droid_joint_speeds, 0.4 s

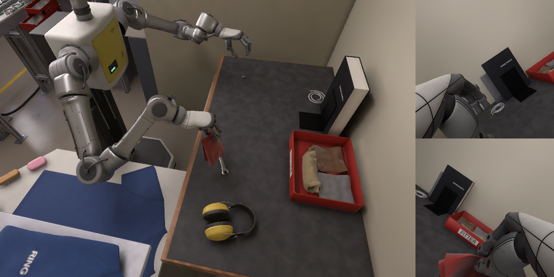R joints 25 50 -12 128 29 -75 42, 650 -318 1128, 40 8 -91, 91 6 40, 0, tips 16 38 136, 26 53 136, 6 56 138, -11 51 132. L joints 37 47 -32 123 15 -71 55, 697 213 1139, 49 -11 -86, -86 8 -50, 45, tips 14 -20 134, 25 -81 135, 6 -81 135, -11 -82 132. Torso joints 788. Base. Camera 741 -883 1820, -12 61 -78, 98 19 -1

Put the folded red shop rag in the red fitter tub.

[-0.06, 0.11, 0.14, -0.07, 0.16, 0.04, -0.07, 1.00, 0.000, 0.000, 0.000, 0.000, 0.000, 0.000, 0.000, 0.000, 0.000, 0.000, 0.000, 0.000, 0.00, 0.00, 0.00, 0.00, 0.00, 0.00, 0.00, 0.57, 0.000, 0.000, 0.000, 0.000, 0.000, 0.000, 0.000, 0.000, 0.000, 0.000, 0.000, 0.000, 0.000, 0.000, 0.000, 0.000]
